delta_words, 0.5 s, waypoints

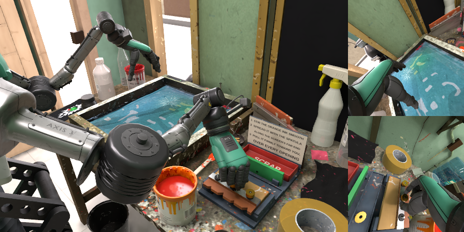R 121 518 524, -2 100 1, 43 2 -90, 12, tips 15 27 124, 15 65 126, 6 44 74, -10 40 66, -21 39 60. L -132 363 929, 0 100 0, -81 0 -59, 96, tips 15 12 123, 21 -106 124, 4 -106 125, -13 -107 122, -28 -104 102. Base. Camera 597, -3 51 86, 100 7 0

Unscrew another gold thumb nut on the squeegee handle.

R right 0 tipaway 0 close 12t501518495i503480494m500500497r500500497l501500496 L right 0 B500500500
